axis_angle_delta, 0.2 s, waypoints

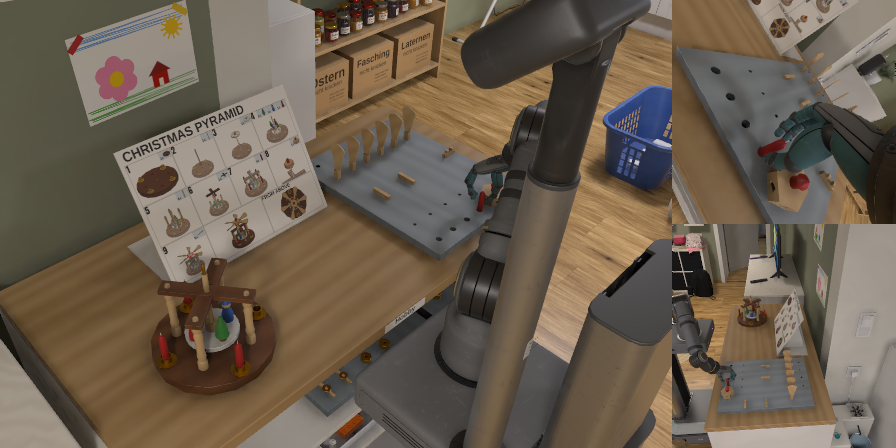R 342 -398 61, 0 0 -100, 94 35 0, 25, tips 13 21 104, 20 58 106, 5 58 105. Base. Camera -307 704 971, 56 -54 -63, -69 -72 1

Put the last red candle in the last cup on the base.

position: 0.0 0.0 -0.7; rotation: -0.73 -0.44 -0.53 0.1; gripper: 2.5; thumb: 0.0 0.0 0.0; index: 0.0 0.0 0.0; middle: 0.0 0.0 0.0
base: 0.0 0.0 0.0
